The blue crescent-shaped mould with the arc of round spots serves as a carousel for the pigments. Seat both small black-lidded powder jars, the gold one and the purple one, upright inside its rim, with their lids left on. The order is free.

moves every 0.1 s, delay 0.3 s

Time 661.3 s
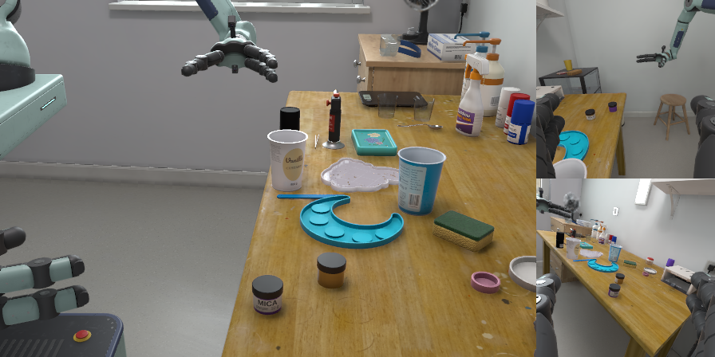C525 R440581368576507564564482425152t500408677i515590678m485590678e374500368 L480570539499507400400500501152t500592677i515409678m485409678e423498618

hold
R503500503500501501500t500504500i500497500m500497500
R507501507500502503500t500507500i500493500m500493500
R516502515499504506500t500509500i500490500m500490500
R526504524498507510500t500510500i500490500m500490500
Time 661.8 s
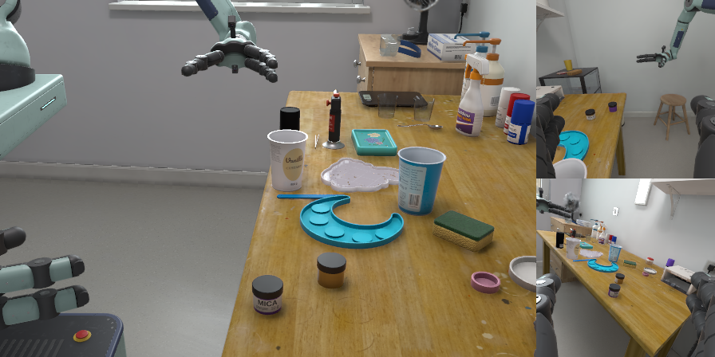C525 R440581368577507564564483425152t500409677i515589678m485589678e374500369 L480570539499507400400500501152t500592677i515409678m485409678e423498618

R535504532497509512500t500509500i500490500m500490500
R538505535497510514500t500507499i500490499m500490499
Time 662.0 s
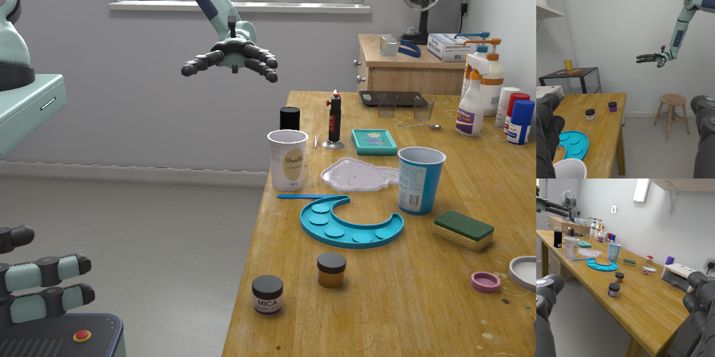C525 R443581371578510562563485423145t500416677i515583679m485583679e377497371 L480570539499507400400500501152t500592677i515409678m485409678e423498618

R539506536497511515500t500506499i500490499m500490499
R539506536497511515500t500506500i500490500m500490500
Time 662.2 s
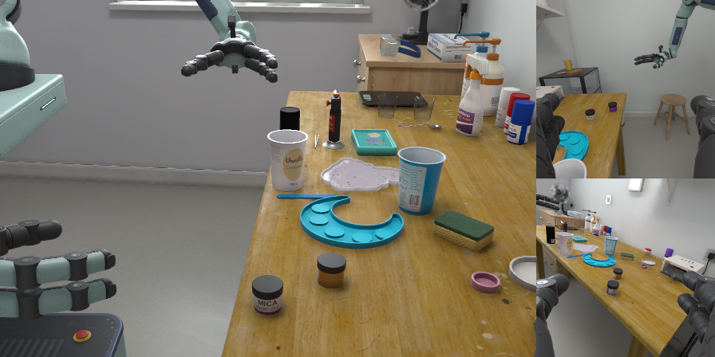C525 R450582377581518556559489420131t500422677i515576679m485576679e382491376 L480570539499507400400500501152t500592677i515409678m485409678e423498618

R539506536497511515500t500507500i500490500m500490500
R538506534497510515500t500508500i500489500m500489500
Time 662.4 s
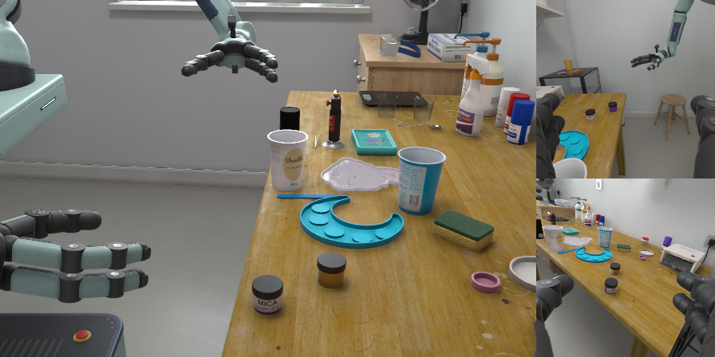C525 R459584384582527550553493416120t500426677i515569678m485569678e388484384 L480570539499507400400500501152t500592677i515409678m485409678e423498618

R538506534498510515500t500508500i500489500m500489500
R538507534497511514500t500508500i500489500m500489500
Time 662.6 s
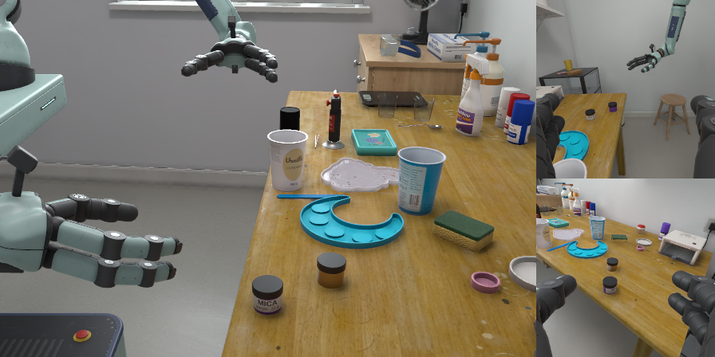C525 R467586392583537543547497412111t500430677i515563678m485563678e392478391 L480570539499507400400500501152t500592677i515409678m485409678e423498618

R538508534497511514500t500508500i500495500m500495500
R539508534497511515500t500509500i500495500m500495500e522486544
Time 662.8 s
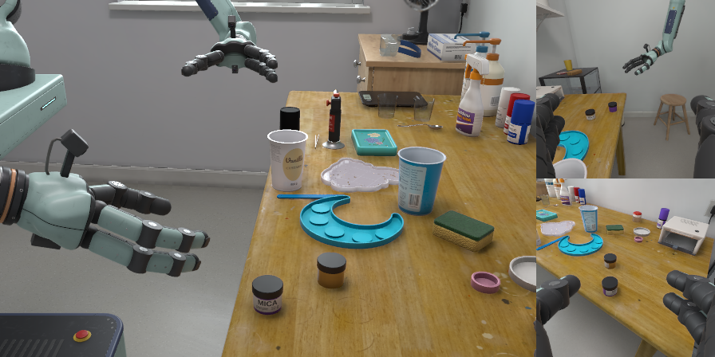C525 R475587399581546537541501409099t500435677i515556678m485556678e396473399 L480570539499507400400500501152t500592677i515409678m485409678e423498618

R540509535497511515500t500509500
R542510536497511515500t500499500
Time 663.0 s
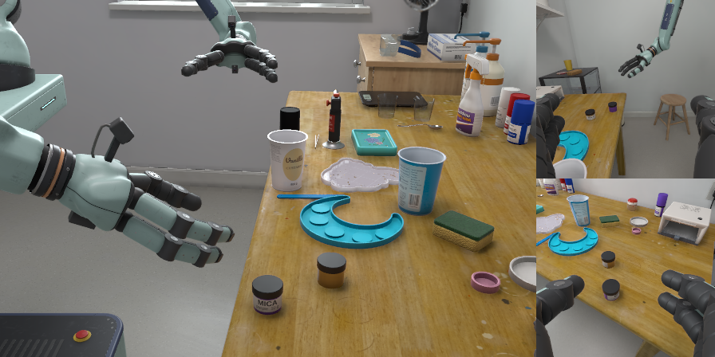C525 R482589406579554529534502406088t500440677i515551678m485551678e400470407 L480570539499507400400500501152t500592677i515409678m485409678e424498618

R542512535497511515500t500507499i500491499m500491499
R539512531497510514500t500503500i500499500m500499500
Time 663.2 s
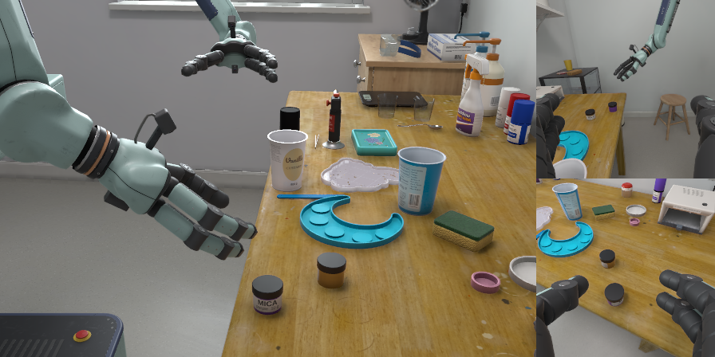C525 R491591413574563523526504403081t500446677i515549678m485549678e405468416 L480570539499507400400500501152t500592677i515409678m485409678e423498618

R535513529497509512500t500504500i500499500m500499500
R531513525497508511500i500504500m500504500
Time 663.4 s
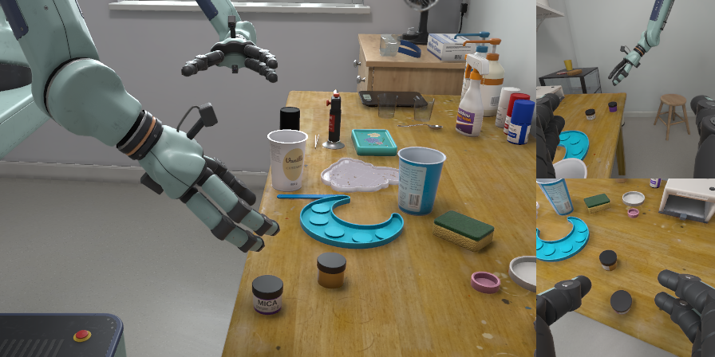C525 R499594420568571516518505402078t500446677i515547678m485547678e410468425 L480570539499507400400500501152t500592677i515409678m485409678e423498618

R525512519497507509500i500503500m500503500
R521511512498506507500
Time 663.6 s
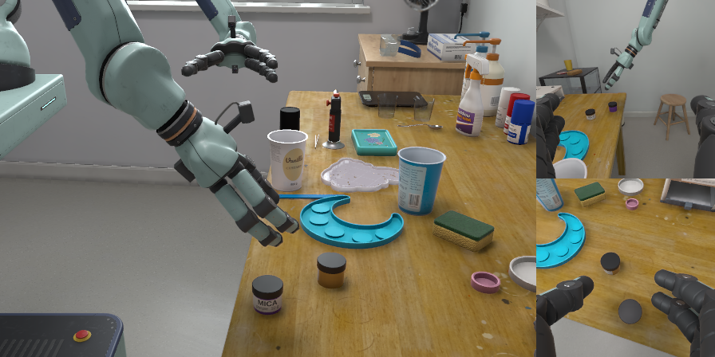C525 R504596425564576512513505401073t500450676i515545678m485545678e413468428 L480570539499507400400500501152t500592677i515409678m485409678e423498618

R518511512499505506500e508521477
R518510511499505506500e511523483
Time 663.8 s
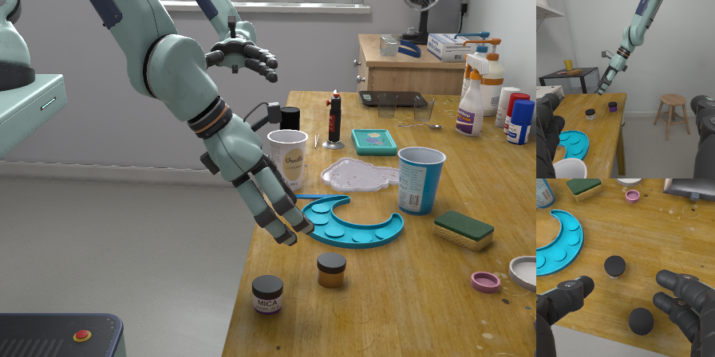C525 R512600431557582506506503400075t500450676i515547678m485547678e418473431 L480570539499507400400500501152t500592677i515409678m485409678e423498618

R518515514499505508500e516526494
R519520512498506508500e521530501
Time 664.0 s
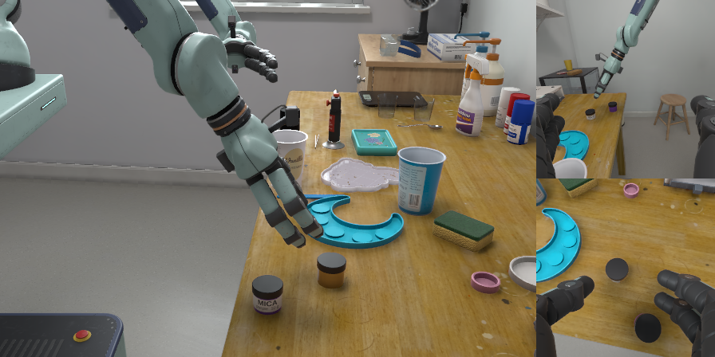C525 R515602433554584503501502400076t500450676i515548678m485548678e419477426 L480570539499507400400500501152t500592677i515409678m485409678e423498618

R514520508499505507500e518526504
R508514503499503504500e512517504
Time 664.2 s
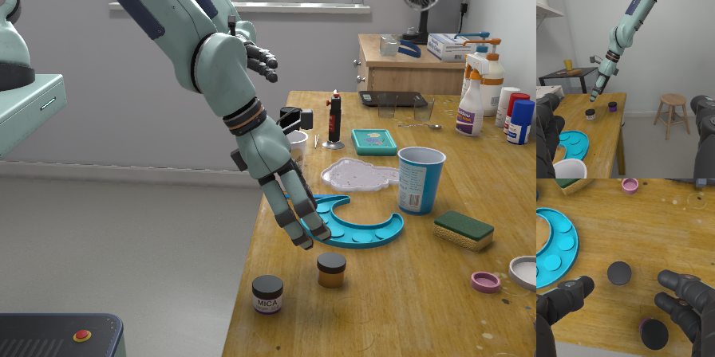C525 R519605436549587500498502400076t500450676i515548678m485548678e422483424 L480570539499507400400501501152t500592677i515409678m485409678e423498618

R502507501500501502500e506508503
Re502502502
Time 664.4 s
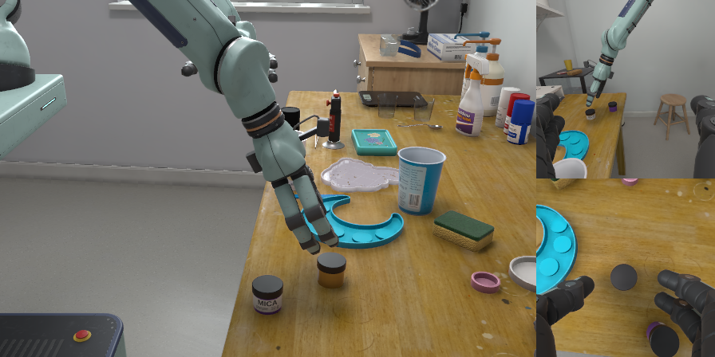C525 R522609438545589498494501400076t500450676i515548678m485548678e425486424 L480570539499507400400500501152t500592677i515409678m485409678e423498618

R500500500
hold
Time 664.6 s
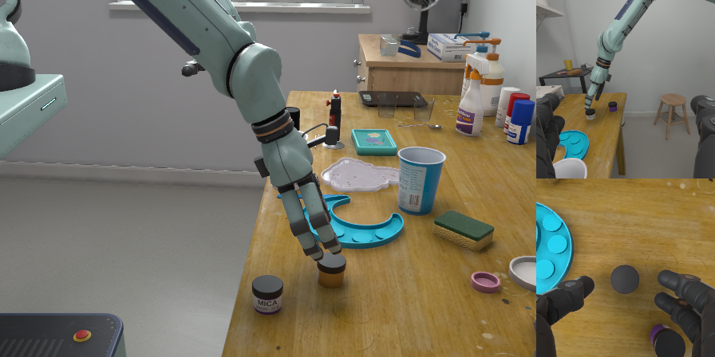C525 R523612438542591497492500400076t500450676i515548678m485548678e428491425 L480570539499507400400500501152t500592677i515409678m485409678e423498618

hold
hold
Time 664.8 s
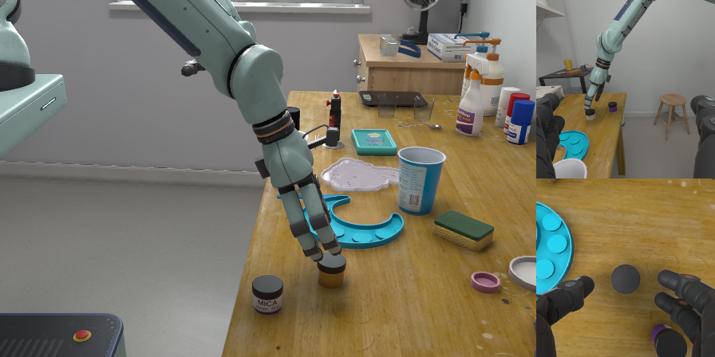C525 R523612438542591497493500400076t500450676i515548678m485548678e428491425 L480570539499507400400500501152t500592677i515409678m485409678e423498618

R501506500t500501500i500499500m500499500
R503513500t500505500i500496500m500496500
R505523500i500495500m500495500
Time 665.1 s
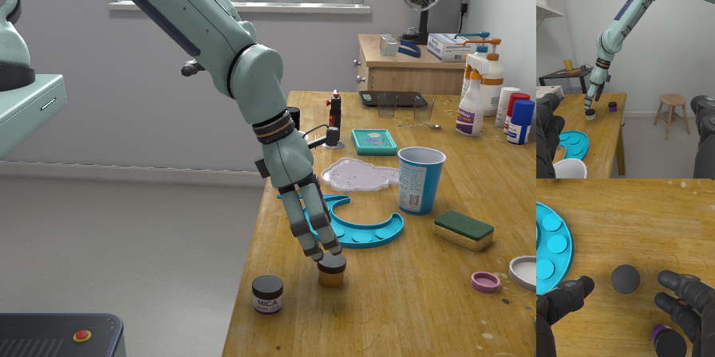C525 R523612438542591497493500400076t500450676i515548678m485548678e428491425 L480570539499507400400500501152t500592677i515409678m485409678e423498618

R506527499t500505500i500495500m500495500
R505526499t500505500i500495500m500495500
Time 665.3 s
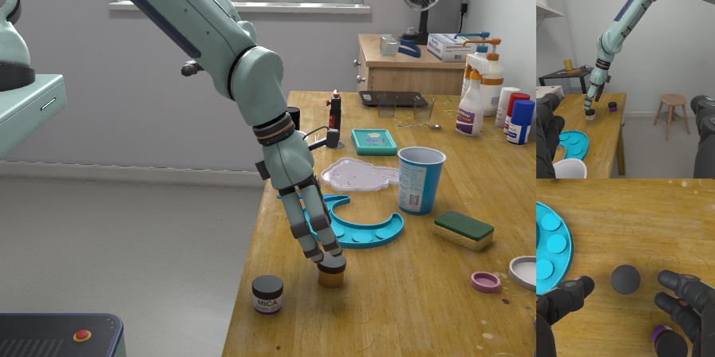C525 R523614439542591497493500400073t500451677i515547678m485547678e429492426 L480570539499507400400500501152t500592677i515409678m485409678e423498618

R505521500t500505500i500495500m500495500
R503514501t500505500i500495500m500495500
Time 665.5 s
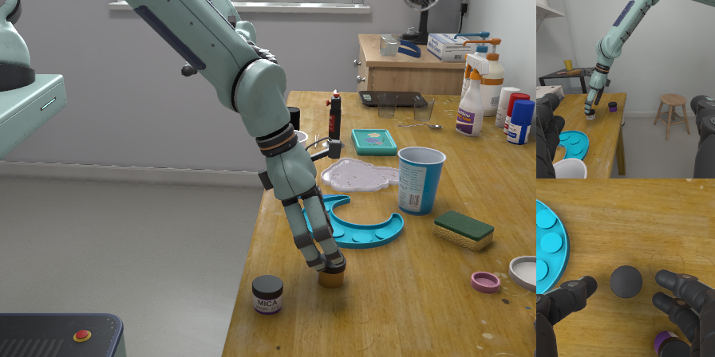C525 R525620438542591497493500400067t500455677i515544678m485544678e432497426 L480570539499507400400500501152t500592677i515409678m485409678e423498618

R502508500t500505500i500495500m500495500
R501503500t500505500i500495500m500495500
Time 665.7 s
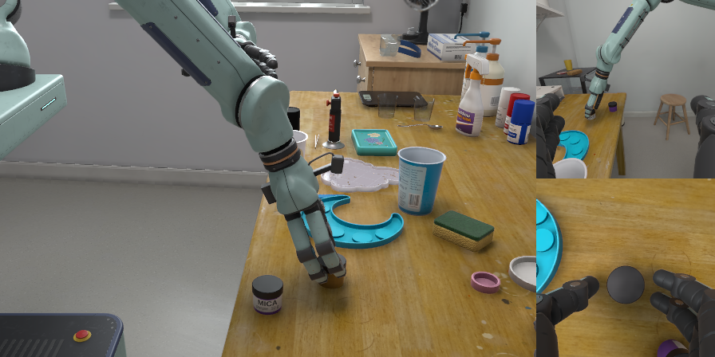C525 R525624438542591497493500400062t500457677i515542678m485542678e432499427 L480570539499507400400500501152t500592677i515409678m485409678e423498618

Rt500505500i500495500m500495500
Rt500505500i500495500m500495500
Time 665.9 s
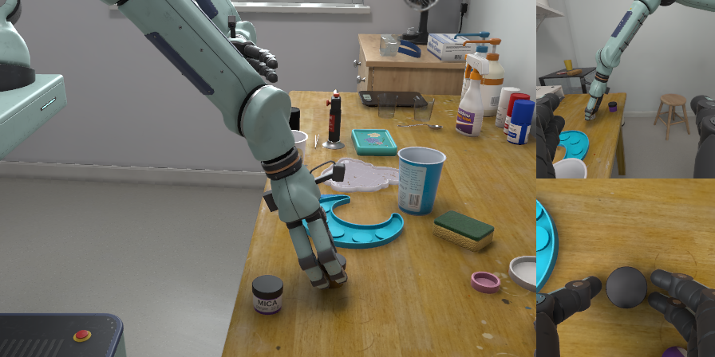C525 R526627438542591497493500400057t500460677i515539678m485539678e434502427 L480570539499507400400500501152t500592677i515409678m485409678e423498618

Rt500505500i500495500m500495500
Rt500505500i500495500m500495500
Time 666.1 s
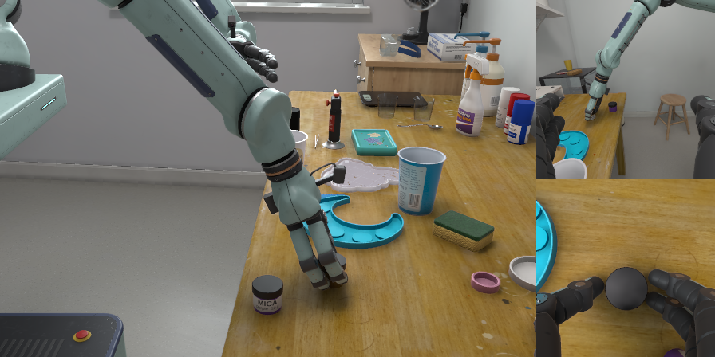C525 R526627438542591497493500400051t500463677i515536678m485536678e434502427 L480570539499507400400500501152t500592677i515409678m485409678e423498618

Rt500500499i500501500m500495500
Rt500499500i500501500m500495500
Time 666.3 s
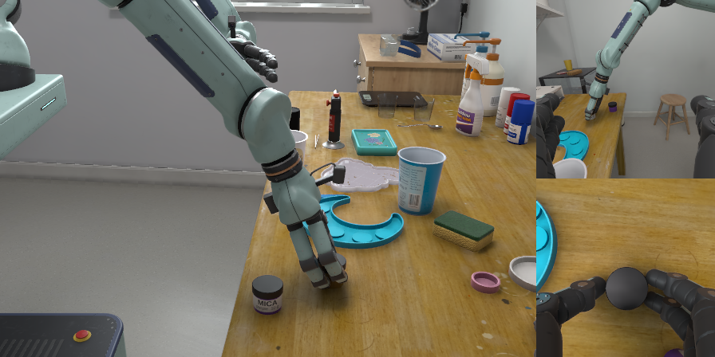C525 R526627438542591497493500400044t500466677i515533678m485532678e434502427 L480570539499507400400500501152t500592677i515409678m485409678e423498618

Rt500503500i500498500m500499500
Rt500509498i500494499m500497499
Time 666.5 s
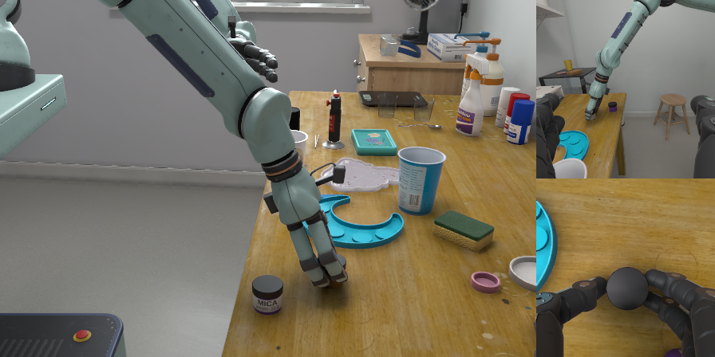C525 R526627438542591497493500400042t500467677i515533678m485530678e434502427 L480570539499507400400500501152t500592677i515409678m485409678e423498618

Rt500514497i500491498m500494498
Rt500513496i500490497m500492497
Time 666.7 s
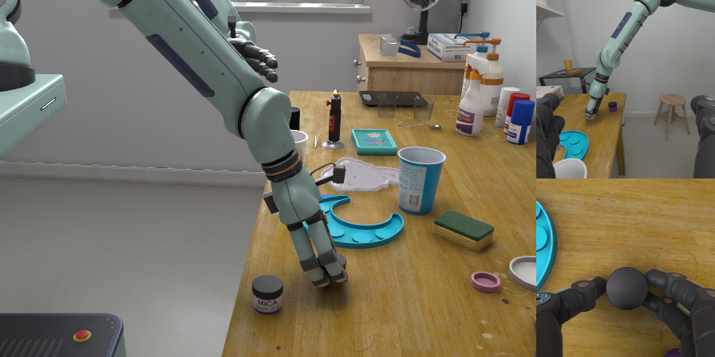C525 R526627438542591497493500400043t500466677i515533678m485529678e434502427 L480570539499507400400500501152t500592677i515409678m485409678e423498618

Rt500510498i500490498m500492498
R500497500
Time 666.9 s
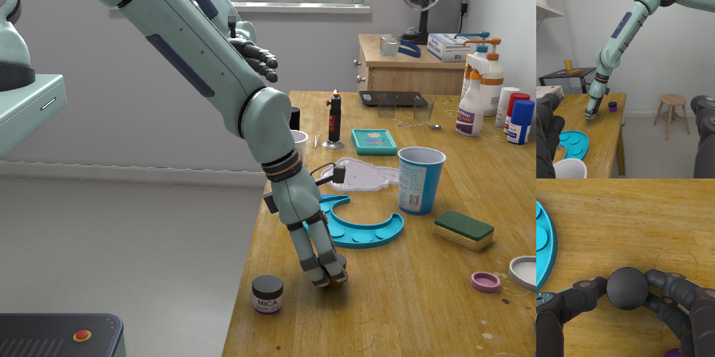C525 R526627438542591497493500400039t500469676i515532678m485529678e434502427 L480570539499507400400500501152t500592677i515409678m485409678e423498618

R500490501
R504483508i500491498
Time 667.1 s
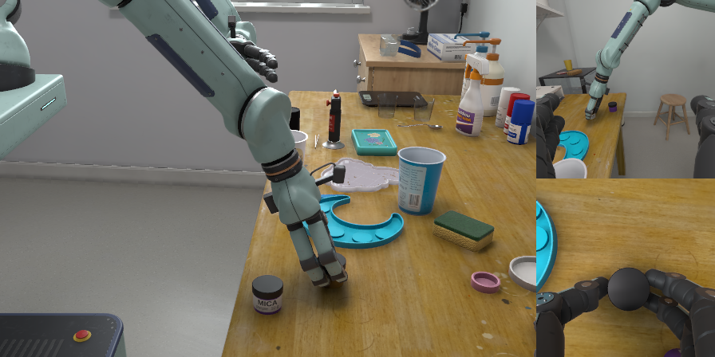C525 R526627438542591497493500400038t500470676i515532678m485529678e434502427 L480570539499507400400500501152t500592677i515409678m485409678e423498618

R511478520499498500500
R519479533499496500500
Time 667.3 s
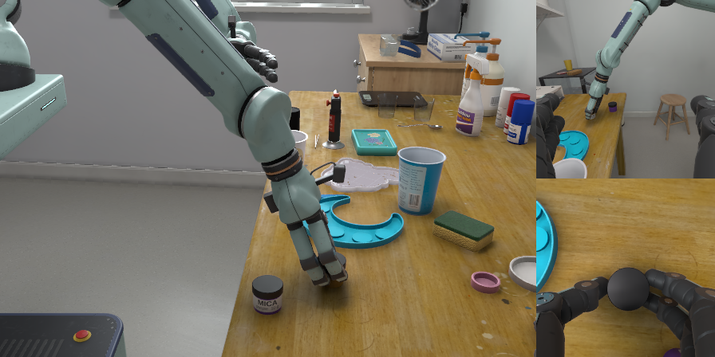C525 R526625438542591497493500400038t500470677i515532678m485529678e434501427 L480570539499507400400500501152t500592677i515409678m485409678e423498618

R523483541500495500500
R525488546500494500500
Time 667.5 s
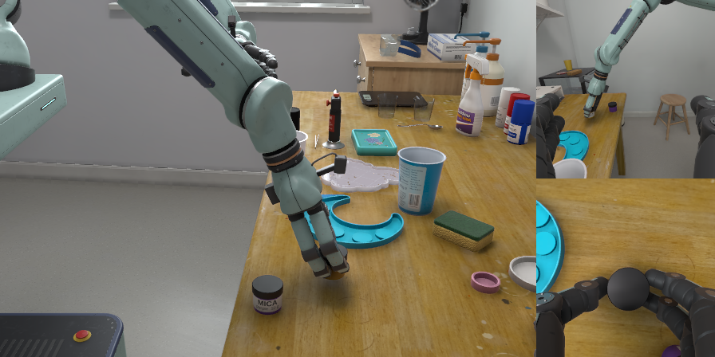C525 R527622441542591497493500400038t500470677i515532678m485529678e433500427 L480570539499507400400500501152t500592677i515409678m485409678e423498618

R526492546500494500500
R524497542500495500500
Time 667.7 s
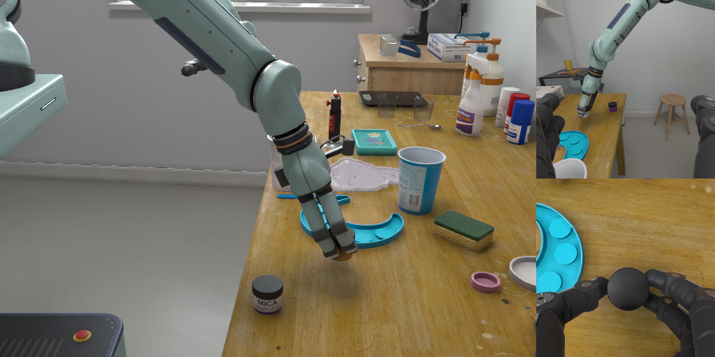C525 R533617451542591499497500400038t500470677i515532678m485529678e435501431 L480570539499507400400500501152t500592677i515409678m485409678e423498618

R520501535500496500500
R514504525500496499500
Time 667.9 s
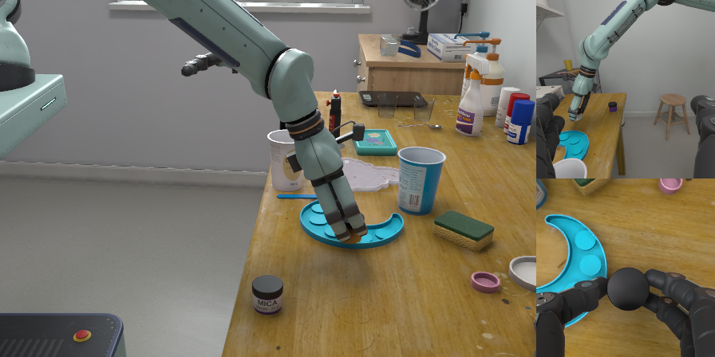C525 R538615460542591500502500400038t500470677i515532678m485529678e438505436 L480570539499507400400500501152t500592677i515409678m485409678e423498618

R508506515
R503506506
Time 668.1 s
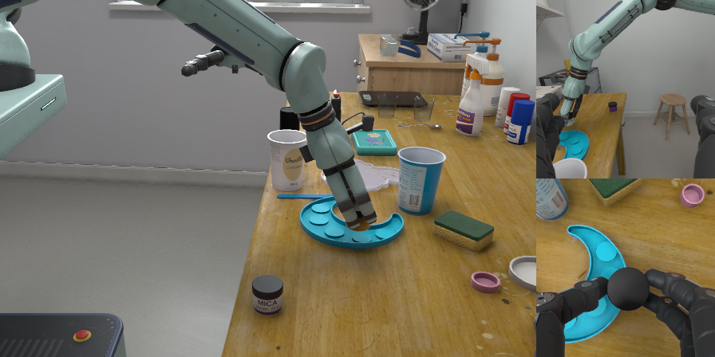C525 R543615468541591502505500400038t500470677i515532678m485529678e440510440 L480570539499507400400500501152t500592677i515409678m485409678e423498618

hold
R500501500
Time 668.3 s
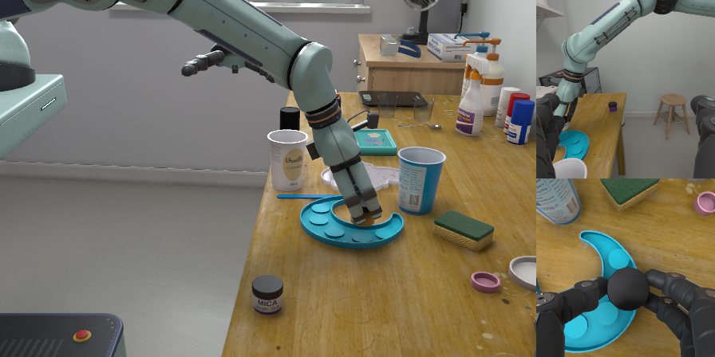C525 R544617472542591502507499400038t500470677i515532678m485529678e441513442 L480570539499507400400500501152t500592677i515409678m485409678e423498618

hold
hold
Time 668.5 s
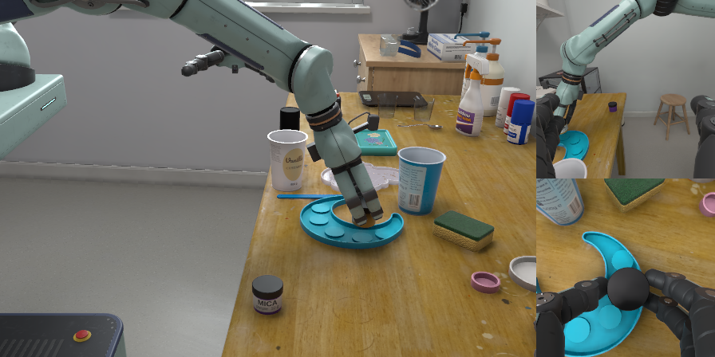C525 R545618472542591503507500400038t500470677i515532678m485529678e441514443 L480570539499507400400500501152t500592677i515409678m485409678e423498618

R500504500
R500509500
R500513499
